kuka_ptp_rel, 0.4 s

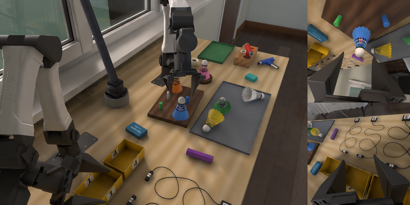R joints -57 -5 136 60 37 89, 302 -373 113, 60 54 -59, 55 -82 -18, 75. L joints 50 -7 115 44 91 2, 265 60 113, 32 -35 -88, 74 68 0, 75. Camera 600 -590 624, -46 65 -60, 82 57 0

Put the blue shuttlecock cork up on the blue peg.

L: PTP_REL {A1 -0.59, A2 3.10, A3 2.65, A4 -4.69, A5 -0.28, A6 -0.28}
L: GRIP(35.0)
